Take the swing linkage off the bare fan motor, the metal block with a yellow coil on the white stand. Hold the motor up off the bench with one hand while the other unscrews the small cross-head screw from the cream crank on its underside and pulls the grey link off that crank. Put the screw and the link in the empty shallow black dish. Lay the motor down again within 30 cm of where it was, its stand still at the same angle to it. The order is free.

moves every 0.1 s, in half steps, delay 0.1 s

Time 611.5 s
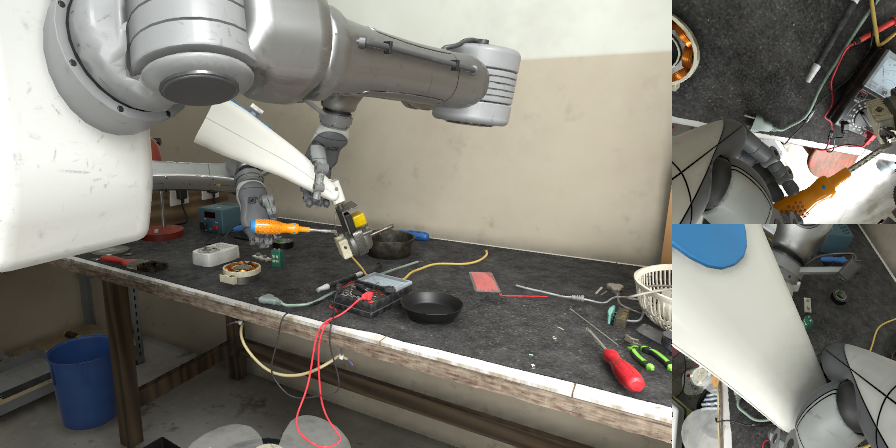C513 R489541493497588453468544584004t518543630i525566633m506559631r489566629e543490419 L467554497537506407506400496017t516467633i525437635m506433634r489434631e368526512

Rt491523490 L499494499t493464484
Rt491523490 Lt493464484i498514494
Rt491523489i499490497 L499496499t493464484
Rt491524489 Lt493464484
Rt491524490 Lt493464484
Rt491523489i499491498 L500498497t493464484
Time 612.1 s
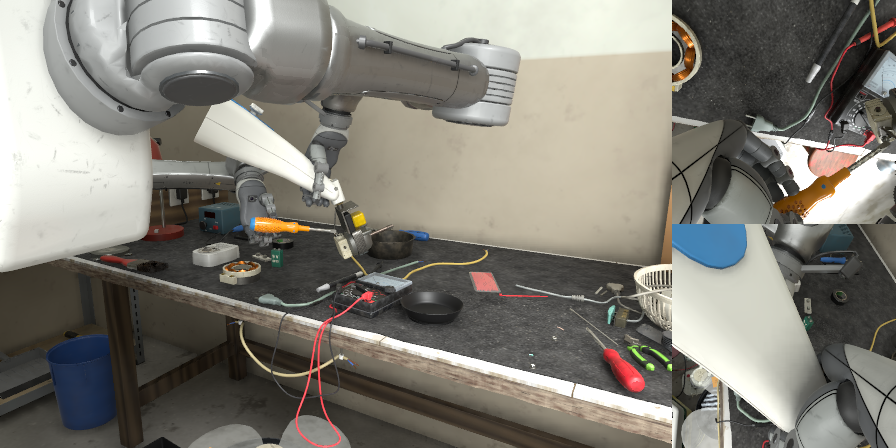C513 R489541493497588453468543584003t518543630i525565632m506559631r489566629e543490419 L467554498537506407507400496017t516467633i526437635m506433634r489434630e368525512

Rt491524489 L500500494t493464484i497514495
Rt491524489 L500502494t493464484
Rt491523489 L500502494t493464484
Rt491524489 Lt493464484i498514494
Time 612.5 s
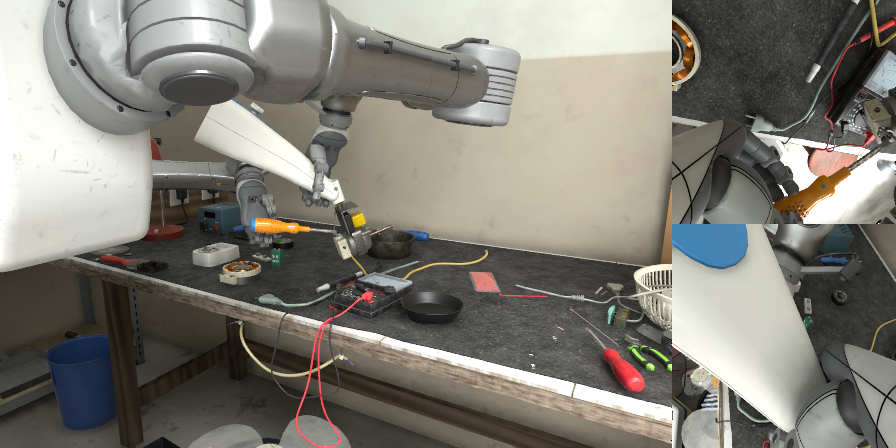C513 R489541493497588453468543584004t518543630i525565633m506559631r489566629e543490419 L467554497537506407507400496017t516467633i525437635m506433634r489434631e368525512

Rt491524489 Lt493464484
Rt491523489 Lt493464484
Rt491523489 Lt493464484
Rt491524489 L500498494500498500500t493464484
Rt491523490 L500498486497490500500t493464484
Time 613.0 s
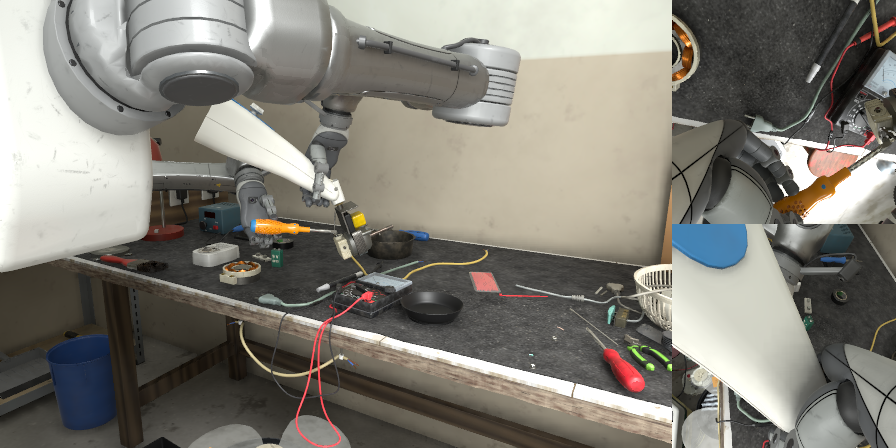C513 R489541493497588453468544584004t518543630i525565633m506559631r489566629e543490419 L467555497537506407507400496017t516468633i525437635m506433634r489434631e368525512

Rt491523490 L500500477494480500500t493464484
Rt491524489 L500502469490474498500t493464484
Rt491524489 L502500465489468497500t493464484
Rt491524489 L503498460486466497500t493463484
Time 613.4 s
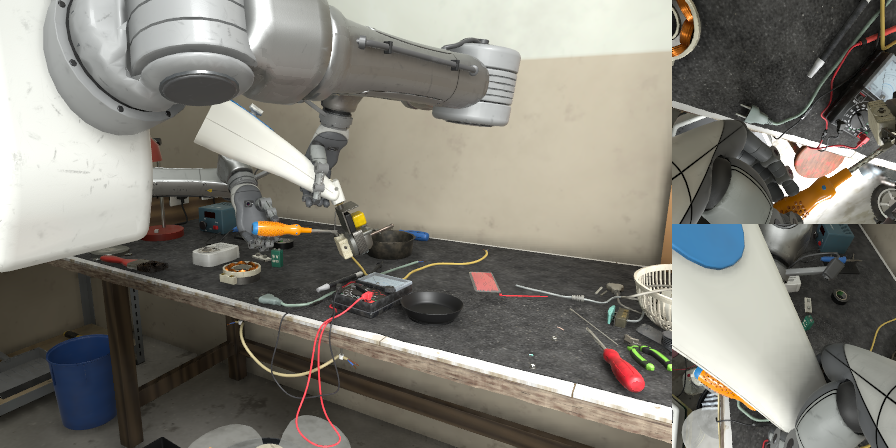C513 R489541493497588453468544584004t518543630i526565633m506559631r489566629e543490419 L468555493550502413506400501017t516468633i525437635m507433634r489434631e362529510

Rt491524489 L506498460486464497500t493464484
Rt491524489 L509498461486464497500t493464484
Rt491524489 L510498462486464497500t493463483
Rt491524489 L515496463486464497500t493463483
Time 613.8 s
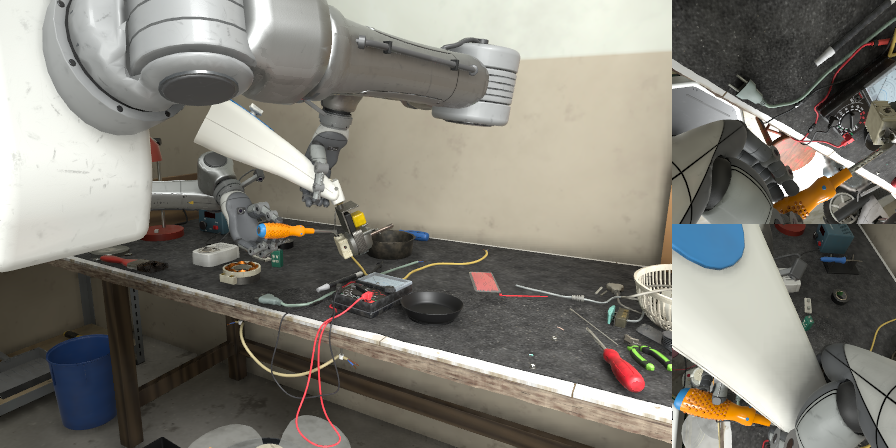C513 R489541493497588453468544584004t518543630i526565633m506559631r489566629e543490419 L470555486570493429502401512017t516468633i525437635m507433634r489434631e352536504

Rt491524489 L516494462486464497500t493463483
Rt491524489 L517494463486464497500t493464484
Rt491524489 L519494465486464497500t493464484
Rt491524489 L522492468486466497500t493464483
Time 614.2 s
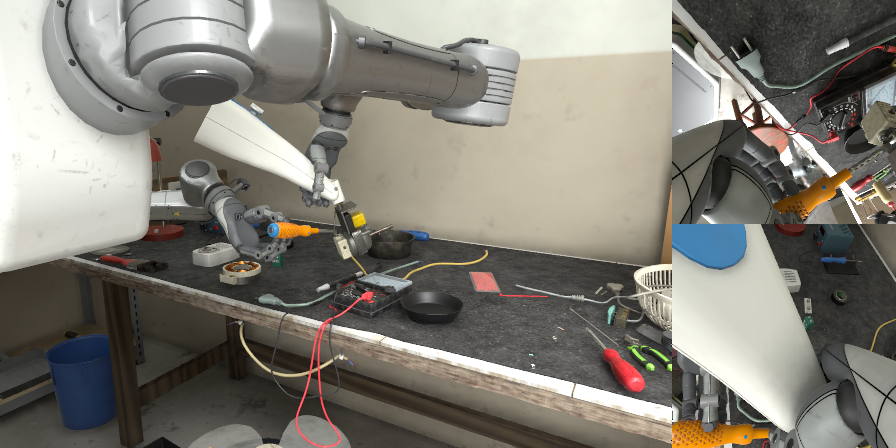C513 R489541493497588453468544584004t518543630i526565633m506559631r489566629e543490419 L475553480585485450495402521017t516468633i525437635m507433634r489434631e346542499

Rt491524489 L522492471487466498500t493464483
Rt491524489 L523492475489468497500t493464483
Rt491524489 L520492478489472497500t493464484
Rt491524489 L517492480490476498500t493464484
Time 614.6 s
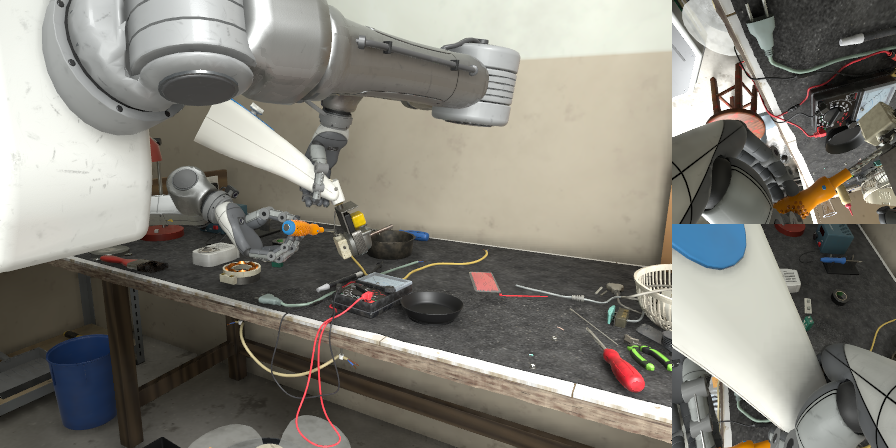C513 R489541493497588453468543584004t518543630i526565633m506559631r489566629e543490419 L479552476593480470488404526016t516468633i526437635m506433634r489434630e344545496

Rt491524489 L517492483492478500500t493464484
Rt491524489 L519492485493480498500t493464484
Rt491524489 L519492485493480498500t493464484
Rt491524489 L519490485490478498500t493464484
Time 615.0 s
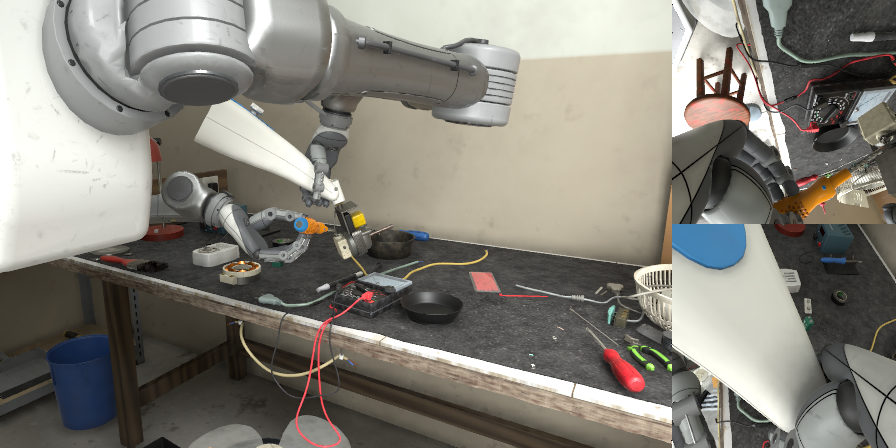C513 R489541493497588453468543584004t518543630i526565633m506559631r489566629e543490419 L484551473597476489480406529016t516468633i526437635m506433634r489434630e346547495

Rt491524489 L523490483489476500500t493464484
Rt491524489 L526490483487470498500t493464484
Rt491524489 L530486485487466498500t493464484
Rt491524489 L533486488487464498500t493464484
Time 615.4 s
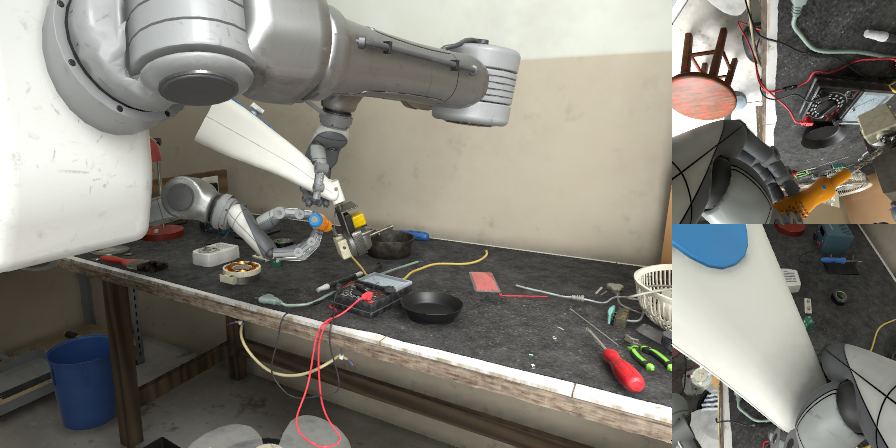C513 R489541493497588453468543584004t518543630i526566633m506559631r489566629e543490419 L489549472596475509473409532016t516468633i526437635m506433634r489434630e352557486

Rt491524489 L534486489487464498500t493464484
Rt491524489 L534486492486464497500t493464484
Rt491523489 L531486495487466496500t493464484
Rt491523489 L528488498489470497500t493464484
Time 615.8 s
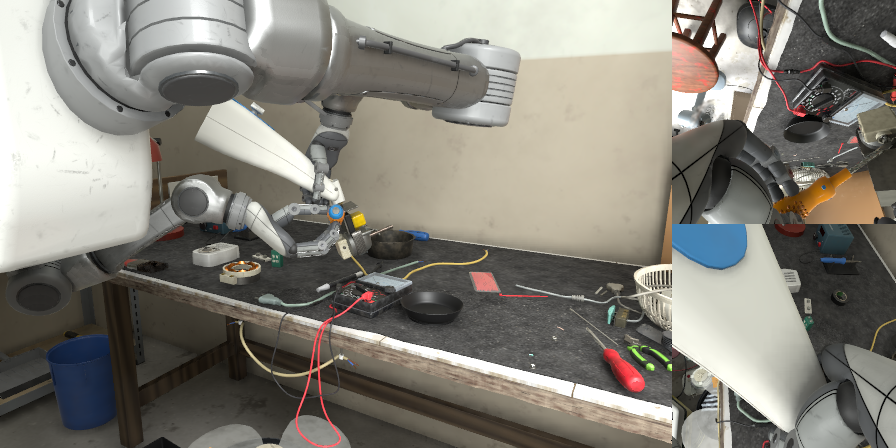C513 R489541493496588453468543584004t518543630i526566633m506559631r489567629e543490419 L495547471591475532465412532016t516468633i526437635m506433634r489434630e364571466

Rt491523489 L521490499490474498500t493464484
Rt491523490 L511492500494484500500t493464484
Rt491523490 L501496499t493464484
Rt491523490i498490498 Lt493464484
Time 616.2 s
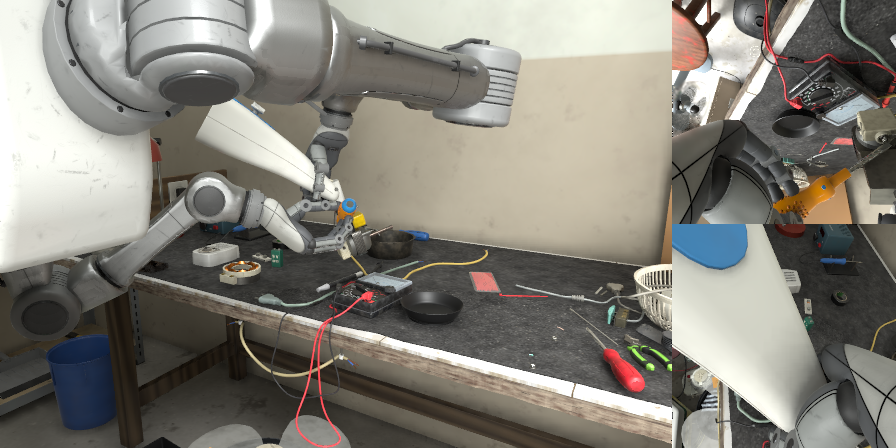C513 R489541493496588454468543584004t518543630i526566633m506559631r489567629e543490419 L500545472584476549458415530016t516468633i525437635m506433634r489434630e375576451

Rt491523490r500493498 Lt493464484
Rt491523489 Lt493464484
Rt491523489i498488497 L497494497t493464484
Rt491523490 L497490497t493464484
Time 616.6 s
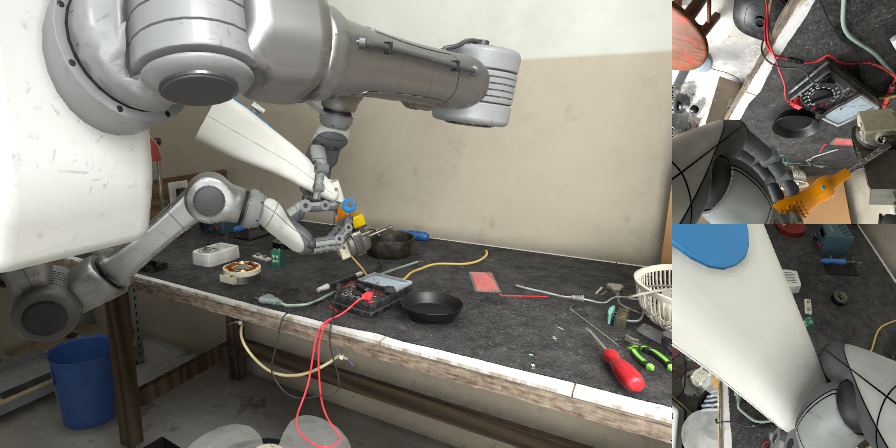C513 R489541493496588454468543584004t518543630i525567633m506559631r490567629e543490419 L500545472584476549458415531016t516468633i525437635m506433634r489434630e375577451

Rt491523490 L494488497t493464484
Rt491523490 L492486497500502500500t493464484
Rt491523489 L483490494503512500500t493464484
Rt491523489i499488496 L473496493508522500500t493464484
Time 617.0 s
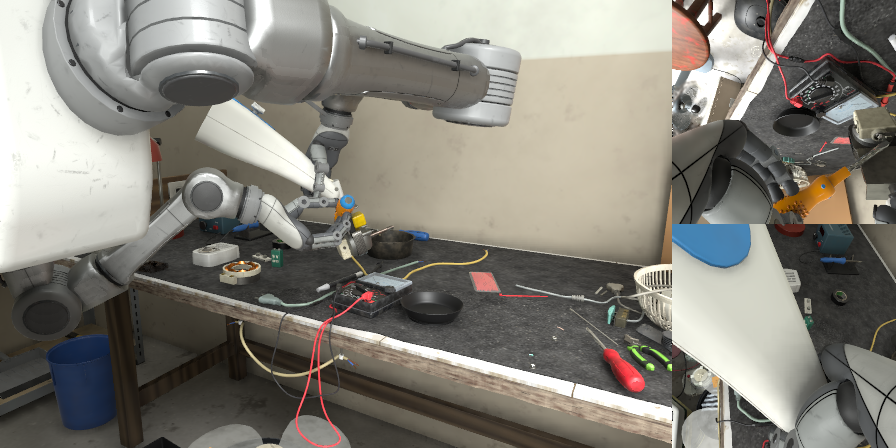C513 R489541493496588453468543584004t518543630i525567633m506559631r489566629e543490419 L499543472584476548458415531017t516467633i526437635m506433634r489434630e375576452

Rt491523489 L466504497513530502500t493464484e435464594
Rt491523490i499489497 L462508501514536503500t493464484
Rt491523490i499491498 L462510504514538503500t493464484
Rt491523489 L462512507514538503500t493464484
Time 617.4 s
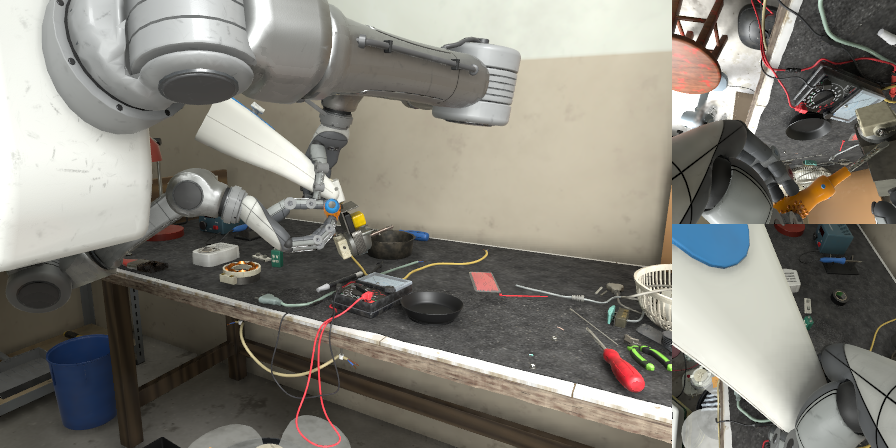C513 R489541493497588453468543584004t518543630i525565632m506559631r490566629e543490419 L492544471593475527467411532017t516467633i526437635m506433634r489434630e364570467

Rt491524489 L460510508514538503500t493464484
Rt491523490 L462510512514538503500t493464484
Rt491523490 L463508514514538503500t493464484
Rt491523489 L464508518514538503500t493464484
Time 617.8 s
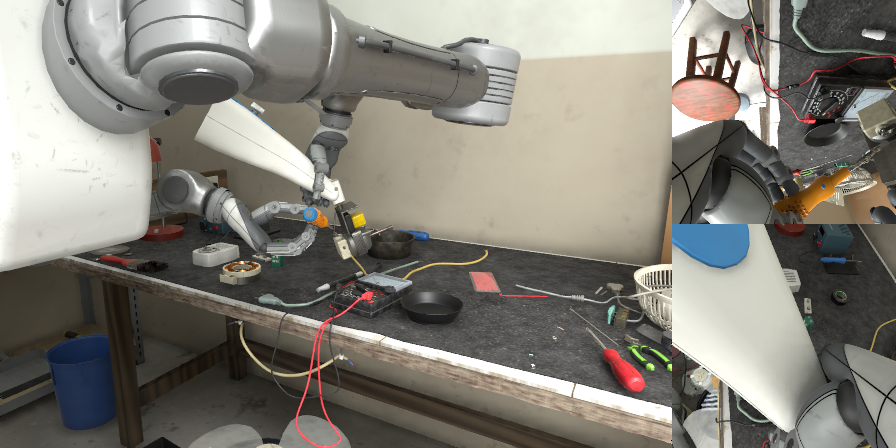C513 R489541493497588453468543584004t518543630i525566633m506559631r490566629e543490419 L486547471597476503476408531017t516467633i526437635m506433634r489434630e350555488

Rt491524489 L466508522514538503500t493464484
Rt491523489 L469508525514536503500t493464484
Rt491523490 L471506525514536503500t493464484
Rt491523490 L471506525514536503500t493464484
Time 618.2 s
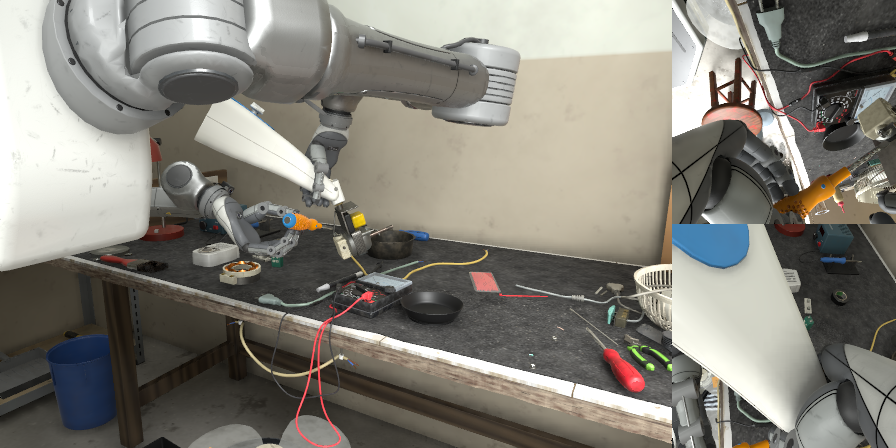C513 R489541493497588453468543584004t518543630i525566633m506559631r490566629e543490419 L478549475594480472488404527017t516467633i526437635m506433634r489434630e343540499

Rt491523489 L473504527513538502500t493464484
Rt491524489 L477502528513538502500t493464484
Rt491523489 L478502529514536503500t493464484
Rt491523490 L481502529514536503500t493464484
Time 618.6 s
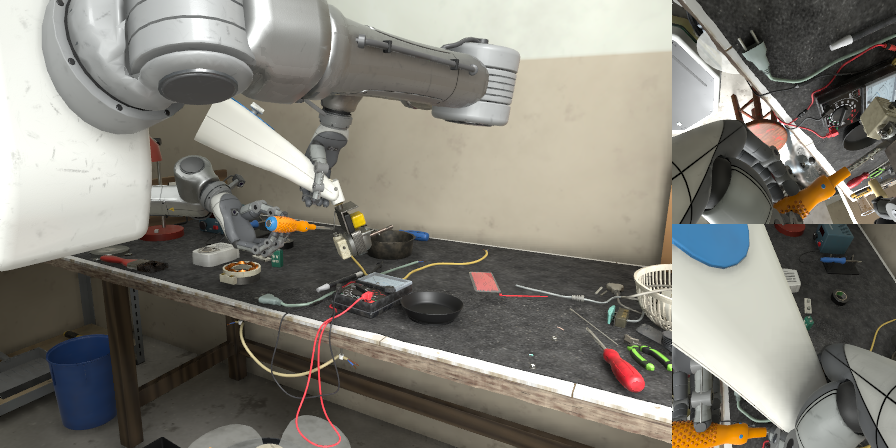C513 R489541493497588453468543584004t518543630i525566633m506559631r490566629e543490419 L473551480584486447496402520017t516467633i526437635m506433634r489434630e343538501

Rt491523490 L483502531514536503500t493464484
Rt491523489 L485500534514536503500t493464484
Rt491524489 L490500535514536503500t493464484
Rt491523489 L491500534514536503500t493464484
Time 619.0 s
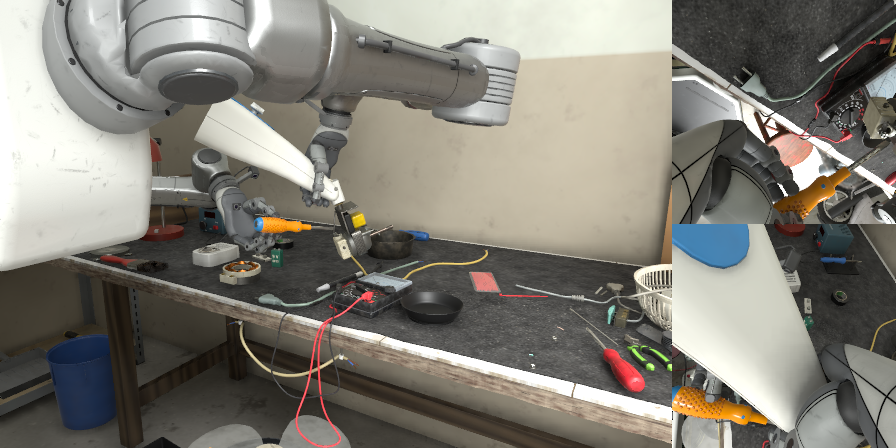C513 R489541493497588453468543584004t518543630i525566633m506559631r490566629e543490419 L468552487568493427502401511017t516467633i526437635m506433634r489434630e349533506

Rt491523489 L494498534514536503500t493464484m500514494
Rt491523489 L497496534514536503500t493464484
Rt491523490 L498496533513534504500t493464484
Rt491523490 L501498527513528504500t493464484
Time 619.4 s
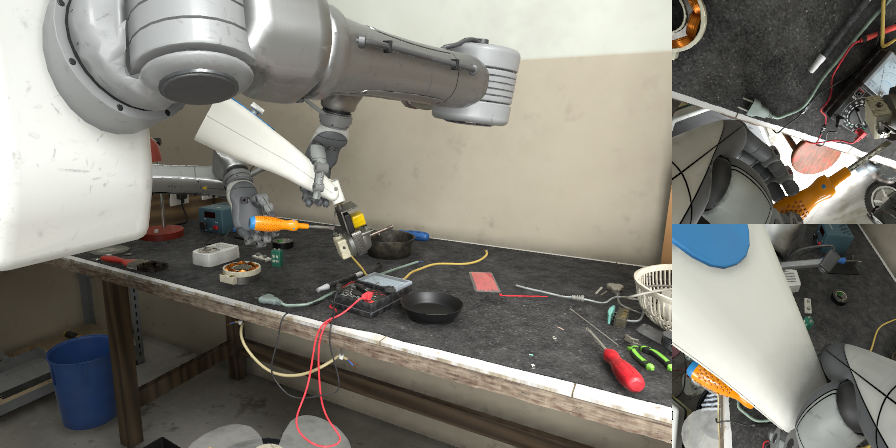C513 R489541493497588453468543584004t518543630i525566633m506559631r490566629e543490419 L466552494546502411506400501017t516467633i526437635m507432634r489434631e359527511

Rt491523489 L501496516508518503500t493464484
Rt491524489 L500496503t493464484
Rt491523489 Lt493464484
Rt491523490 Lt493464484
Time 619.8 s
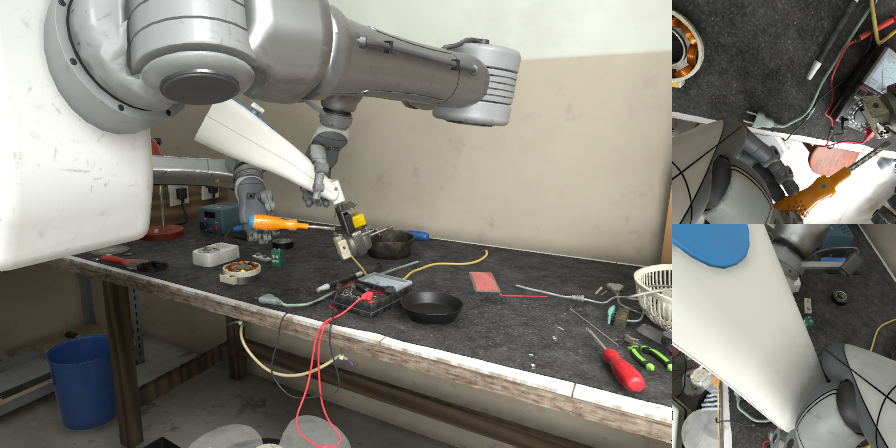C513 R489541493497588453468543584004t518543630i525566633m506559631r490566629e543490419 L466552497536506407507400496017t516467633i526437635m508432634r489434631e366522513

Rt491523490 L499498496t493464484
Rt491523489 L500502497500498500500t493464484
Rt491524489 L501504499501498501500t493464484
Rt491523489 L501504499501498501500t493464484
Rt491523489 Lt493464484
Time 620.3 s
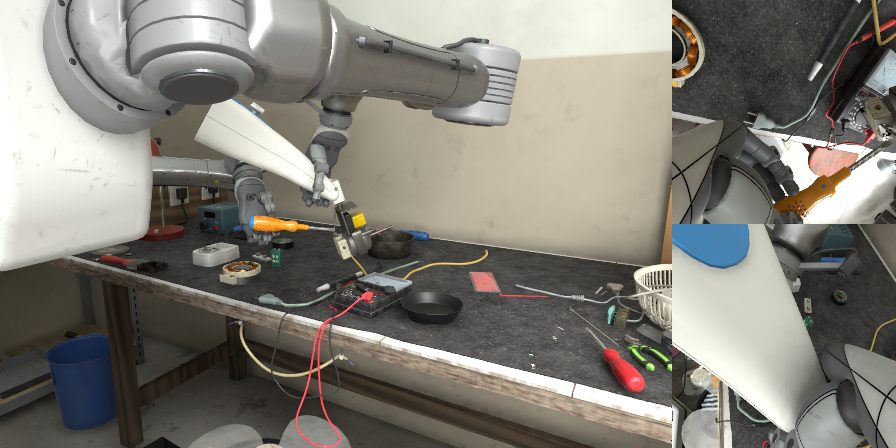C513 R489541493497588453468543584004t518543630i525566633m506559631r490566629e543490419 L466553497537506407508400496017t516467633i526437635m508432634r489434631e366523513

Rt491523489 L499500499t493464484
Rt491523490 L500500500t493464484
Rt491523490 Lt493464484
Rt491523489 L500498500t493464484
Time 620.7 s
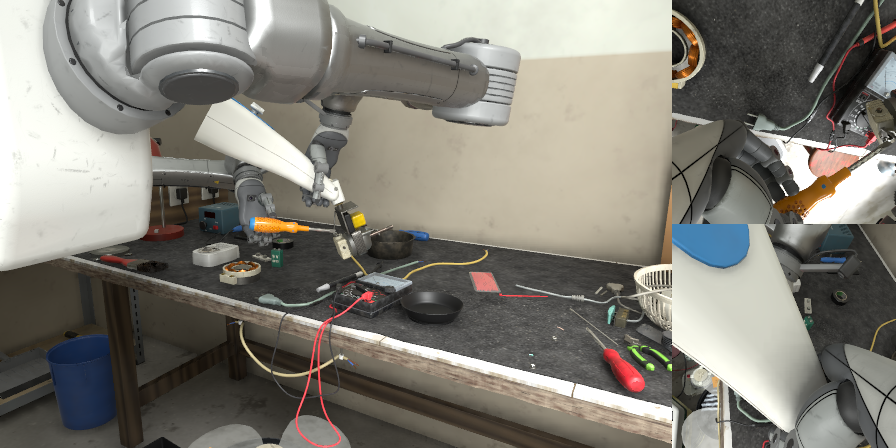C513 R489541493497588453468543584004t518543630i525566633m506559631r490566629e543490419 L466554497538507408508400496017t516467633i526437635m508432634r489434631e367523513

Rt491524489 Lt493464484
Rt491523489 L499498499t493464484
Rt491523489 L499500496t493464484
Rt491523489 Lt493464484
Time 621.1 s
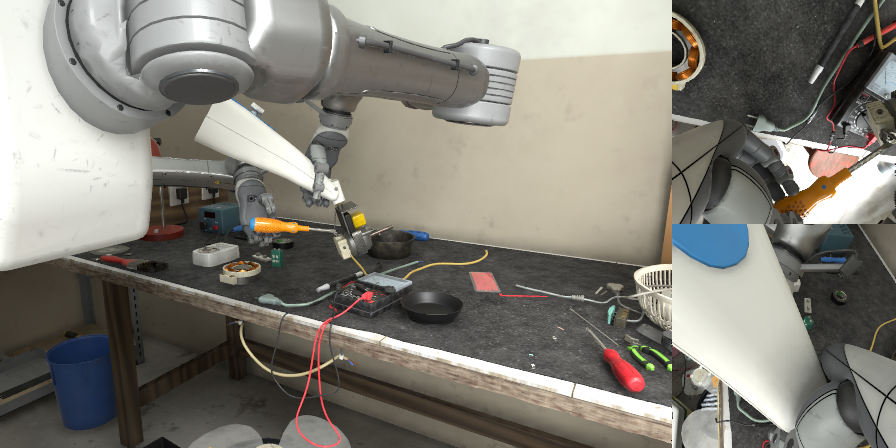C513 R489541493497588453468544584004t518543630i525566633m506559631r490566629e543490419 L466554498537507408508400496017t516467633i526437635m508432634r489434631e367523513

Rt491523490 L500500494t493464484i497513495
Rt491523490 L501500496t493464484
Rt491523489 L501500496t493464484
Rt491524489 Lt493464484i498514495
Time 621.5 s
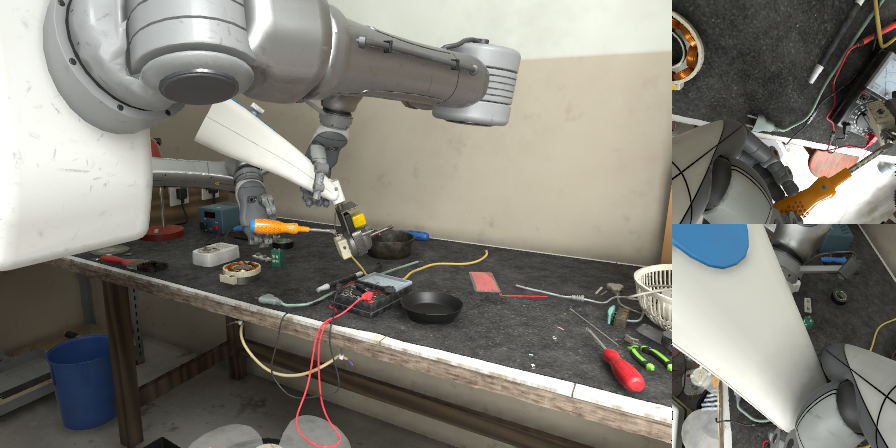C513 R489541493497588453468544584004t518543630i525566633m506559631r490566629e543490419 L467555497537507408508400496017t516467633i525437635m508432634r489434631e367523513

Rt491523489 Lt493464484
Rt491523489 Lt493464484
Rt491523489 Lt493464484i498513495
Rt491523489 L499496496t493464484
Rt491523489 L500494494t493464484
Rt491523490 L499494493t493464484
Rt491523490 Lt493464484
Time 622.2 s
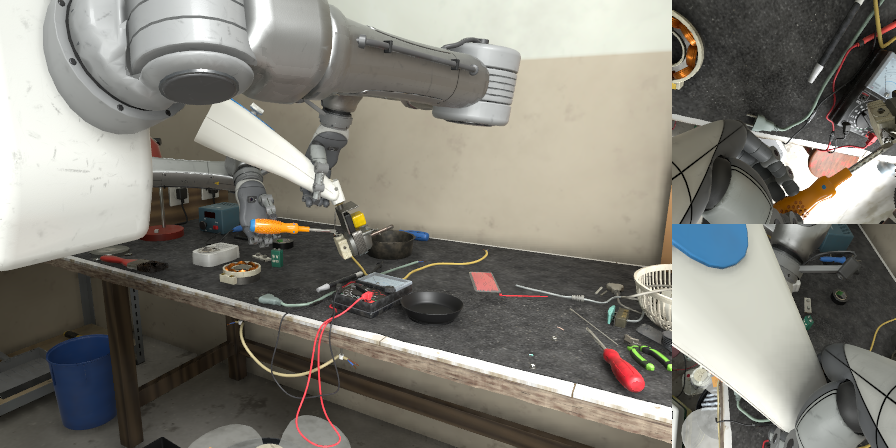C513 R489541493497588453468544584004t518543630i525566633m506559631r490566629e543490419 L467554497538507408508400496017t516467633i525437635m508432634r489434631e367523513

Rt491523489 L499496496t493464484m499515493
Rt491524489 Lt493464484
Rt491523489 Lt493464484
Rt491523489r500493498 Lt493464484
Rt491523489 L500498497t493464484
Rt491523489 Lt493464484
Rt491523489 L500500500t493464484
Rt491523490 L500500500t493464484
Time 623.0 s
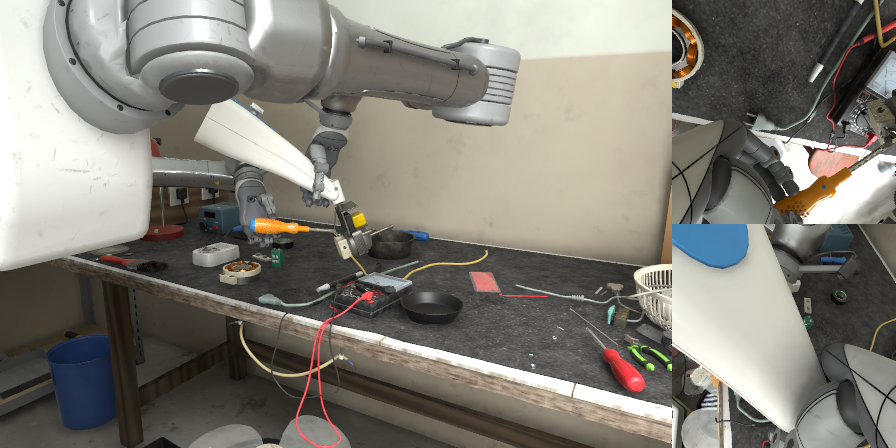C513 R489541493497588453468544584004t518543630i525566633m506559631r490566629e543490419 L467554497538507408508400496017t516467633i525437635m508432634r489434631e367523513

Rt491523490 Lt493464484
Rt491523489 Lt493464484m498515493r500506498
Rt491524489 L500498497t493464484
Rt491523489 Lt493464484
Rt491523489 L499498496499498501500t493464484
Rt491523489 L499500487497492500500t493464484
R499490499504500499500t491523489 L500502480494484500500t493464484
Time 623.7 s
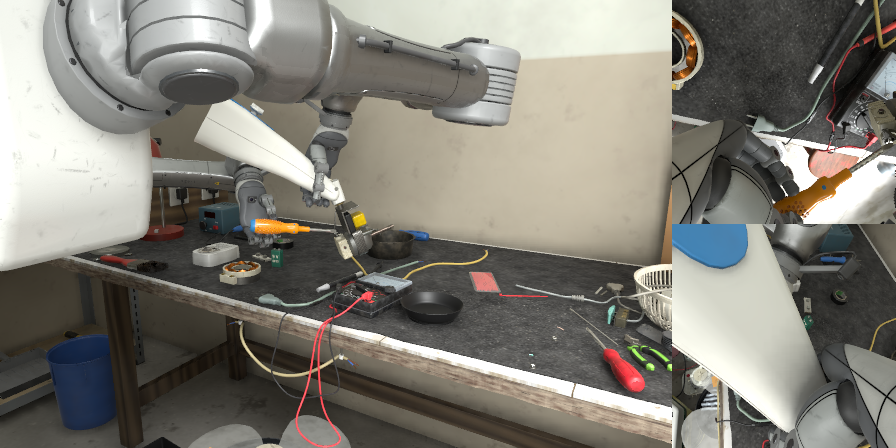C513 R489541493497588453469544584004t518543630i525566633m506559631r490566629e543490419 L467554497538507408508400496016t516467633i525437635m508433634r489434631e367523513

R499490499504502499500t491523489 L500500472492476497500t493464484
Rt491523489 L502500467489472497500t493464484
R497492497504504499500t491523489 L503500463487468498500t493464484
Rt491523489 L505498462487466498500t493464485
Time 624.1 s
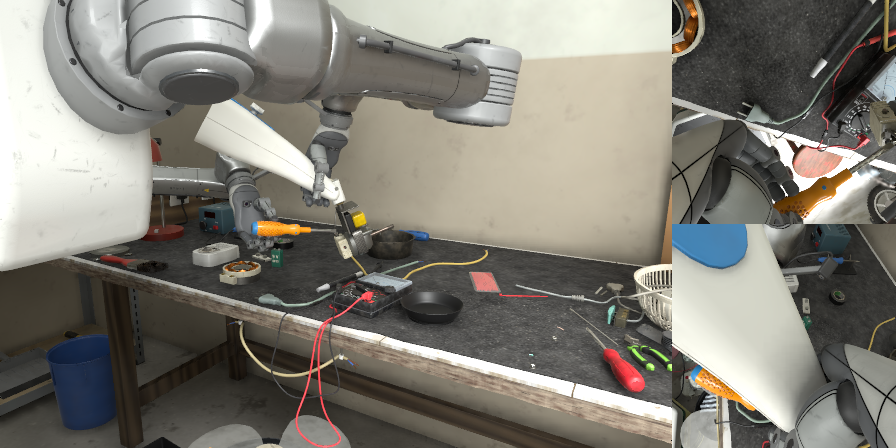C513 R489541493496589454469543585004t518543630i525566633m506559631r490566629e544490418 L467555494549502413507400501016t516468633i525437635m508433634r489434631e359528510

R499492499504504499500t491523489 L508498462487466498500t493464485
Rt491523489 L510498462489468497500t493464484
R499492499503502497500t491523489 L512496463489468497500t493464484
R499492499503502497500t491523489 L513496465486466497500t493464484
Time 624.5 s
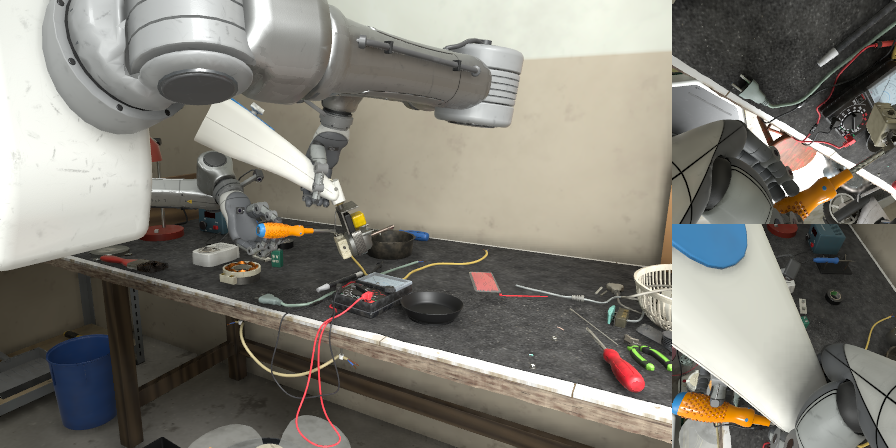C513 R489541493494589455471542586004t518543630i525566633m506559631r490566629e544490418 L470555486570493429503401512017t516468633i525437635m508433634r489434631e350534505

R497492497506504497500t491523490 L516494465486466497500t493464484
Rt491523490 L517494466489466497500t493464484
R500490497503504497500t491523489r500492497 L519494468489468497500t493464484
R501490499503504497500t491523489 L520494469487468498500t493464484
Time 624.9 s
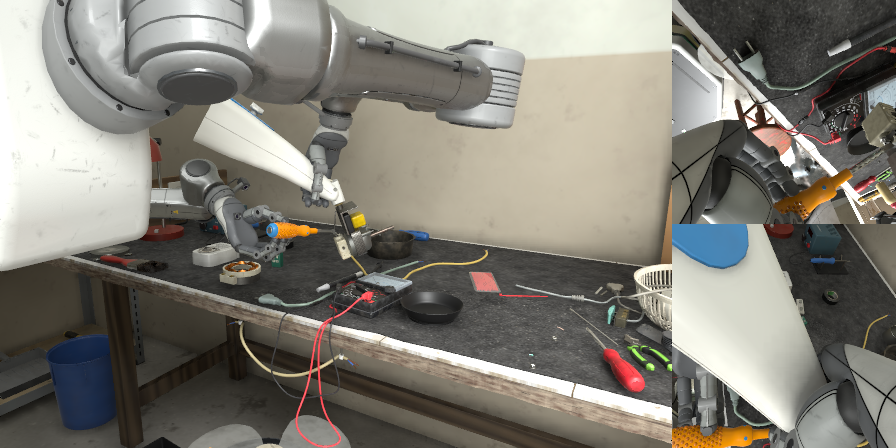C513 R488541493493590456473541587004t518543630i525566633m506559631r490566629e544491417 L474554480585486449496402520017t516468633i525437635m508433634r489434631e345539501

Rt491523489 L522492471487470498500t493464484e501504499
R499492499504502499500t491523489r499493498 L520492475489470497500t493464484
Rt491523489 L519492479490474498500t493464484
R499492499503502497500t491523489 L516492482490478498500t493464484
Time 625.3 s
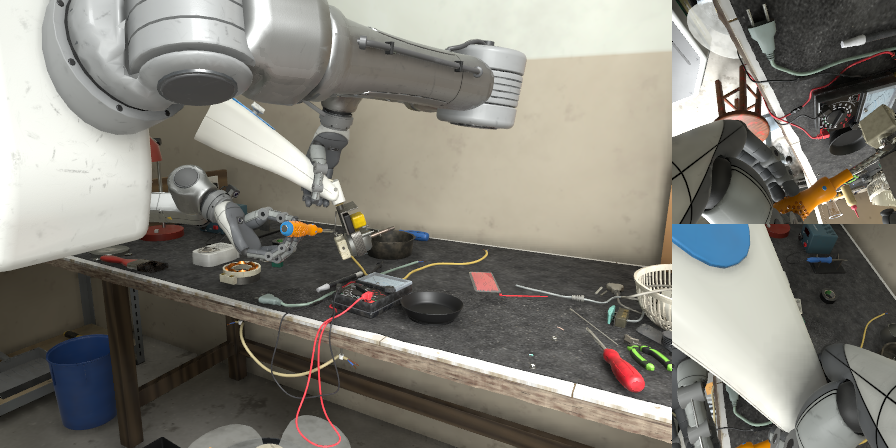C513 R488541493492590456475541588004t518543630i525566633m506559631r490566629e545491417 L478552476593481468490404526017t516468633i525437635m508433634r489434631e344540500

R499490499504502496500t491523490 L514492483493482498500t493464484
R499490499504502496500t491523490r500492497 L516492485493482498500t493464484
R499490499504502496500t491523489 L516492485492482500500t493464484
R501492499503502497500t491523489 L516492485492482500500t493464484
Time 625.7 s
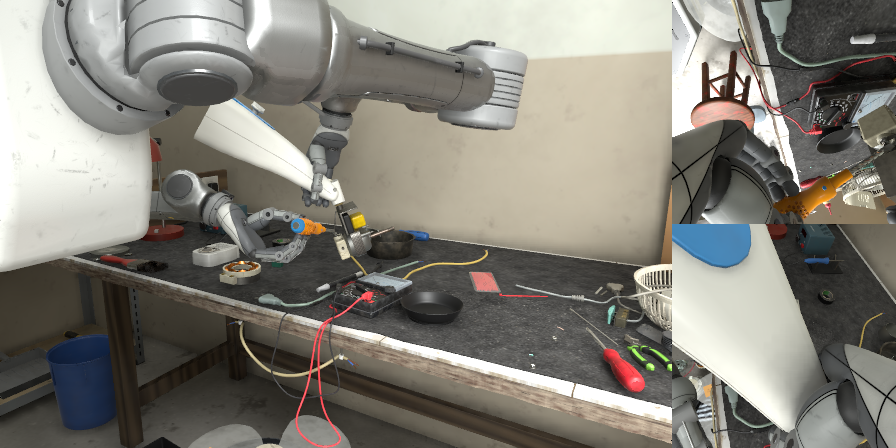C513 R488541493492590457476540589004t518543630i525566633m506559631r489566629e545491416 L483551474596478486483406530017t516468633i525437635m508433634r489434631e346540500

R500492497503504497500t491523489 L519492485492480500500t493464484
Rt491523489r500493498 L523490483490476498500t493464484i498512495
R499492499504502496500t491523490 L527488482489470497500t493464484
R499492499504502496500t491523490 L530488485489468497500t493464484
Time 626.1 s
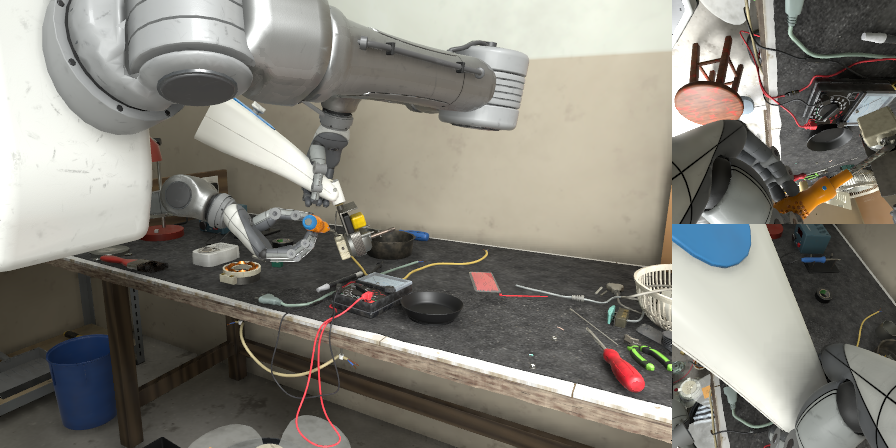C513 R488541493491590458478540589004t518543630i525566633m506559631r490566629e545491416 L487550472597476501477408532017t516468633i526437635m508433634r489434631e350549494

R499490499503504497500t491523489 L530488488487466498500t493464484m498515492
R500490500503504497500t491523489 L530488491487468498500t493464484e555566416
Rt491523490 L524488493490472498500t493464484e552550427
R499492499503502497500t491523490 L520490495493478498500t493464484e543536441
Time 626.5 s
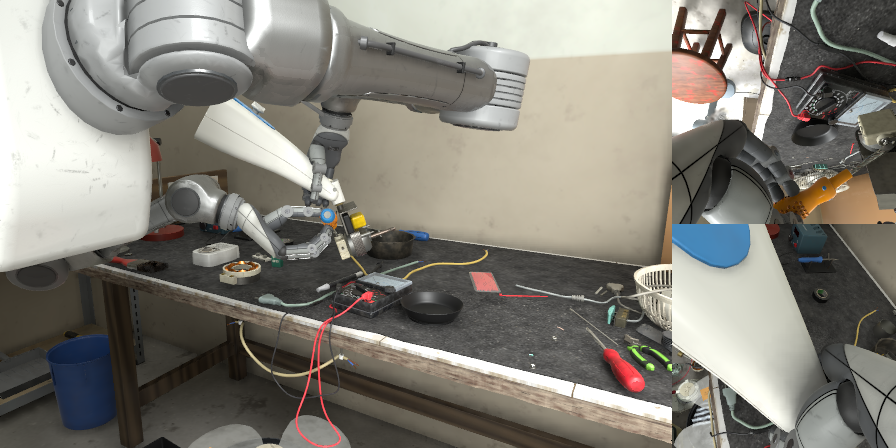C513 R488541493490590458480539590004t518543630i525566633m506559631r490566629e545491416 L492548471594475522469411533016t516468633i526437635m507433634r489434631e360565476

Rt491523490 L511494497494486500500t493464484e527520465
Rt491523490 Lt493464484m500515493
Rt491523489 Lt493464484
R497492500503502497500t491523489 Lt493464484
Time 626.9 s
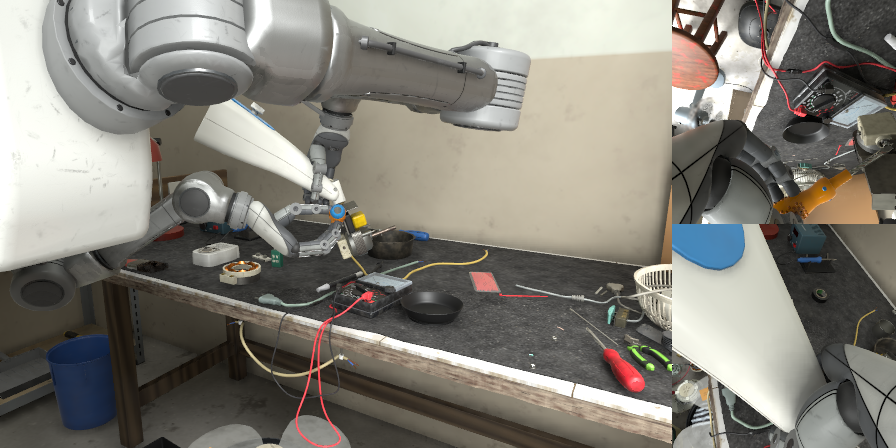C513 R488541493490590459480539590004t518543630i526565633m506559631r490566629e545491416 L496547471591476535464413533016t516468633i526438634m507433634r489434630e365570468

Rt491523490 Lt493464484
R499492499506508497500t491523490 L500496497499496499500t493464484
R499492499507512499500t491523490 L503496497499494499500t493464484
R497492497507514499500t491523490 L506496497497494497500t493464484
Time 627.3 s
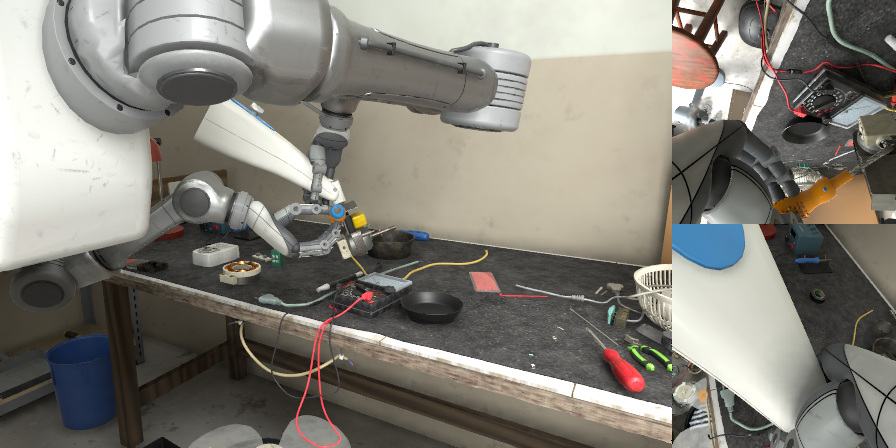C513 R488541494489591460482538591004t518543630i526565633m506559631r490566629e546492415 L496547471590476536464413533016t516468633i526438634m508433634r489434630e366570468

R496492499507514499500t491523490e504502493 L506494497497494497500t493464484
R497492500507514499500t491523490e504502493 L504494499497494500500t493464484
R497492500507514499500t491524489e504502493 L504494499497492500500t493464484
R496492499507514499500t491524489e504502493 L504494499t493464484
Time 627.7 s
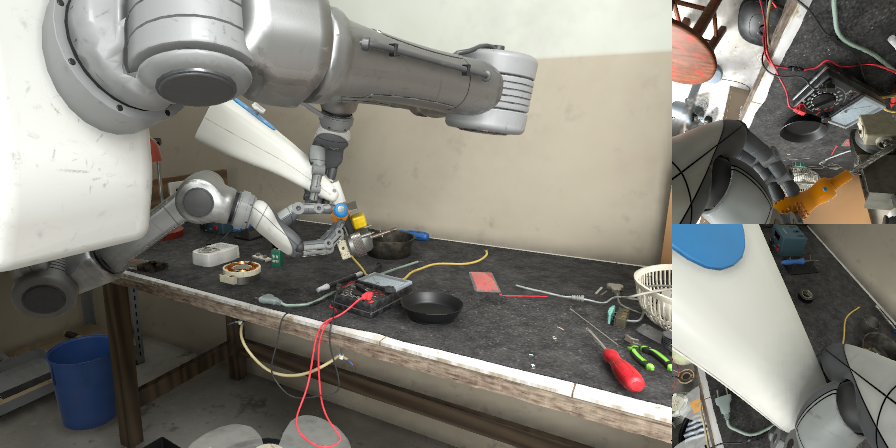C513 R488541494484592464490534593004t518542630i526565633m506559631r490566629e547493413 L497546471589477540462413533016t516468633i526438634m508433634r489434630e368572464

R496492499507514499500t491523490e503504494 L503496497499494499500t493464484
R497490500504510499500t491523490e500500500 Lt493464484
R499492499503506497500t491523490e500498500 L501498499499496499500t493464484
R499492499t491523490r499492497e500498500 Lt493464484
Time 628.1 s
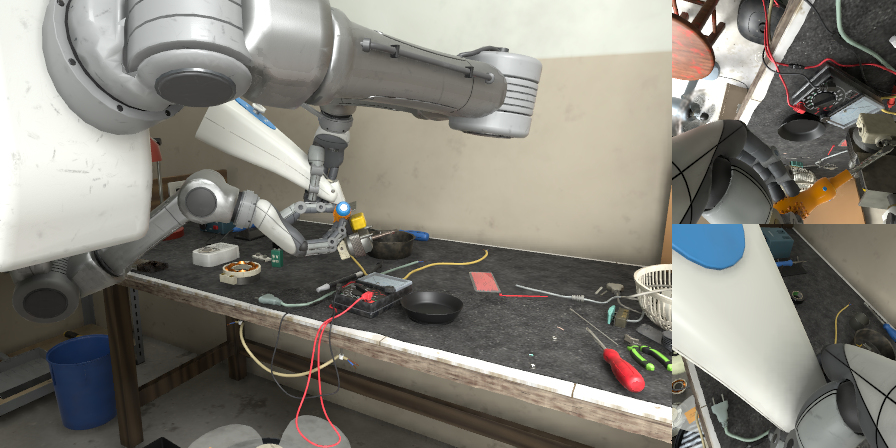C513 R487541494481593468496532595004t518542630i526565633m506559631r490566629e548494412 L498546471587477543461414532016t516468633i526438634m508433634r489434630e370573462

Rt491523490e500498500 L499498499t493464484
Rt491523490 Lt493464484
Rt491523490 Lt493464484
Rt491524490 L496498499500502500500t493464484r500505499
Rt491524489 L487500498503510500500t493464484
